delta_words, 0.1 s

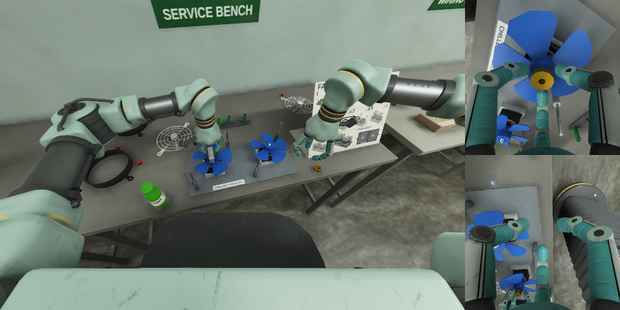R 259 413 339, 0 100 0, -35 0 -94, 43, tips 0 -29 146, 26 15 146, -26 15 146. L -84 472 380, 0 100 -1, -95 1 32, 40, tips 0 28 147, 25 -15 147, -24 -14 146. Base. Head 0 52. Camera 588, 0 79 62, 100 0 0

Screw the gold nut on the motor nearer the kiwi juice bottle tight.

R right 0t500499500i500500500m500500501 L right 0 ccw 37 tipleft 1t500500500i500500500m500500500 B500500500
